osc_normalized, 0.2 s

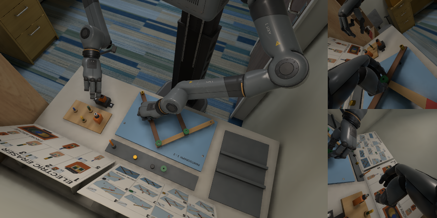R 534 -112 990, 46 11 -88, 58 72 39, 30, tips 17 23 123, 26 70 124, 6 70 124, -13 40 67. L 447 94 878, 0 0 -100, -41 91 0, 16, tips 15 -30 123, 25 -64 125, 6 -61 123, -14 -43 56. Base. Camera 749 363 1696, -40 -26 -88, -58 81 3

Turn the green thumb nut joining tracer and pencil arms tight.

[0.000, 0.000, 0.000, 0.000, 0.000, 0.000, 0.36, 0.000, 0.000, 0.000, 0.000, 0.000, 0.000, 0.000, 0.000, 0.000, 0.000, 0.000, 0.000, -0.001, -0.004, 0.002, -0.007, 0.004, 0.061, 0.64, -0.005, 0.022, -0.005, 0.000, -0.024, 0.001, 0.000, -0.018, 0.001, 0.000, 0.000, 0.000, 0.000, 0.000, 0.000]
